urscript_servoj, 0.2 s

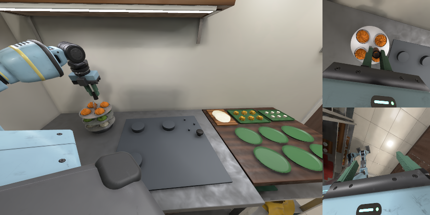R joints 44 124 12 120 -47 96 -149, 314 -386 1153, 0 0 -100, 0 -100 0, 110. L joints 88 120 -50 97 98 -89 35, 261 708 1073, 16 21 -97, 79 -61 0, 21. Torso joints 387. Base. Head 49 32. Camera 181 68 1312, 56 64 -52, 75 -66 0
servoj([0.7765, 2.1649, 0.2037, 2.0985, -0.8150, 1.6731, -2.5981]) # right
rq_move(0) # right
servoj([1.5397, 2.0989, -0.8772, 1.6889, 1.7044, -1.5466, 0.6074]) # left
rq_move(207) # left
set_torso([0.387])
set_base([0.000, 0.000, 0.0000])
set_head([0.8513, 0.5514])

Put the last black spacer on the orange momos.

servoj([1.5451, 2.1064, -0.8856, 1.6918, 1.7067, -1.5430, 0.6023]) # left
rq_move(255) # left
